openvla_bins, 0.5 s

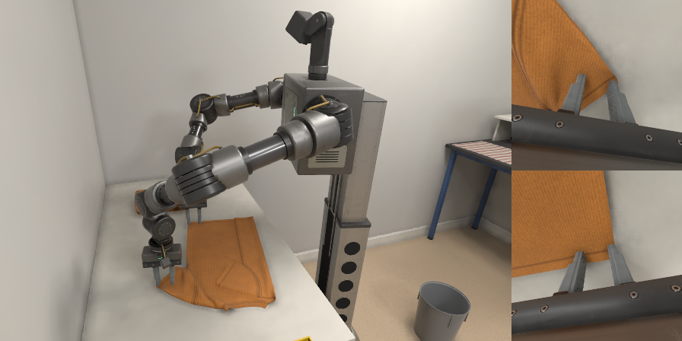R -255 209 1325, -2 92 39, -99 5 -16, 32. L -283 344 1001, -2 92 40, -99 4 -16, 32. Base. Camera 730, 2 -92 -39

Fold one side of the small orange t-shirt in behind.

129 129 128 128 128 128 75 128 131 130 128 128 128 73 128 128 128
